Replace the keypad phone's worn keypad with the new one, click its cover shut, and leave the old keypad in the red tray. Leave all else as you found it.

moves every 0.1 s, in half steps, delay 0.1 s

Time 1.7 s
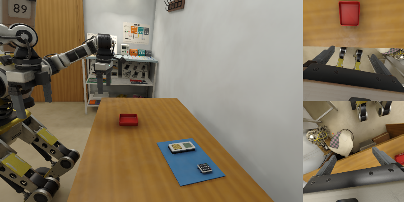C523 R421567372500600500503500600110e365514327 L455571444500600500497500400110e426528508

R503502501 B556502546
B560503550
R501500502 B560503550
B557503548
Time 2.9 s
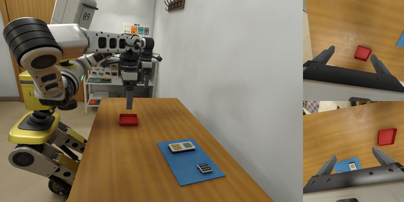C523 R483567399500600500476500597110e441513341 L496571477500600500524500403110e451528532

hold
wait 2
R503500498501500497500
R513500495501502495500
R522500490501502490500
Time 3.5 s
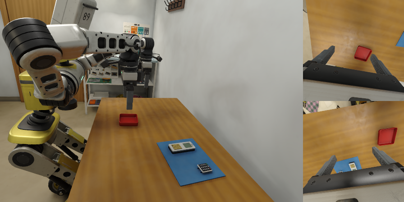C523 R484567399502600501477500597110e440514340 L496571477500600500524500403110e450528532

R530498485503502485500e488504491
R539498479505504481500e481506488
R548496474505504476500e482510485
R557492467504504472500e480514482
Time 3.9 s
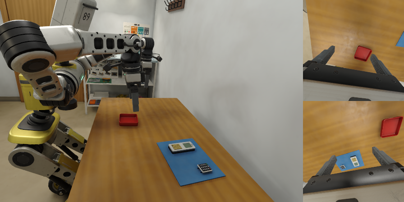C523 R491567395514599503479500598110e438515339 L496571478500600500524500403110e450528532

R563490461504504467500e476518479
R567488456504504463500e475522477
R571482451502504460500e477524476
R574478445499502459500e476528475
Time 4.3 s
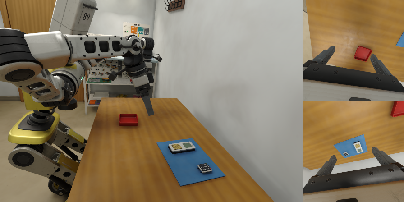C523 R506564386539592505482502598110e433519334 L496571478500600500524500403110e450528532

R574476440497498455500e476534475
R573472439496496454500e475538473
R570468438493496453500e480542474
R568468442489494451500e483546475
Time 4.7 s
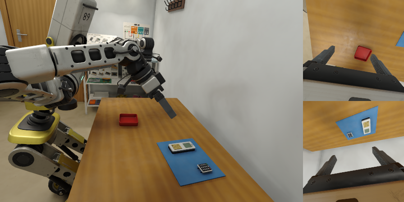C523 R522558373567574505482510598110e428526328 L496571477500600500524500403110e450528532

R563468449485490451500e486548476
R556466458482486450500e490550478
R550468471478482450500e496554481
R544470488474480452500e502554483
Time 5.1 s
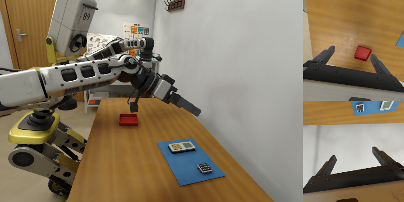C523 R535551362589544505480528594110e425537323 L496571478500600500524500403110e450528532

R539472507472476452500e511556487
R534472526469472451500e518552492
R532474546467468452500e526554494
R531474565469462451500e541554499
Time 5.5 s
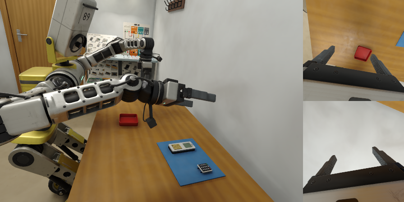C523 R544545366598512518478556580110e427549320 L496571477500600500524500403110e450528532

R528476583473456451500e554548505
R522484601473452453500
R511496617469448455500
R498514627462446460500
